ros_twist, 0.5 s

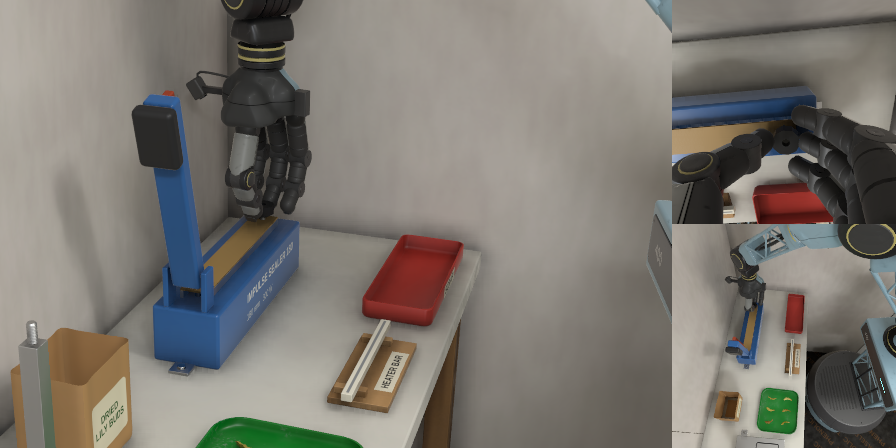R 637 -286 932, -1 0 -100, -31 -95 0, 24, tips 0 -22 176, 30 16 176, 0 25 178, -30 17 177. Base. Camera 431 1016 1428, 8 -92 -37, -99 -10 3

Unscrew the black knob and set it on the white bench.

twist: {linear: {x: -0.004, y: -0.001, z: 0.000}, angular: {x: 0.00, y: 0.00, z: 1.84}}
gripper: {position: 0.009}
thumb: {thumb_x: 0.000, thumb_y: 0.000, thumb_z: 0.000}
index: {index_x: 0.000, index_y: 0.000, index_z: 0.000}
middle: {middle_x: 0.000, middle_y: 0.000, middle_z: 0.000}
ring: {ring_x: 0.000, ring_y: 0.000, ring_z: 0.000}
cmd_vel: {linear: {x: 0.000, y: 0.000}, angular: {z: 0.000}}
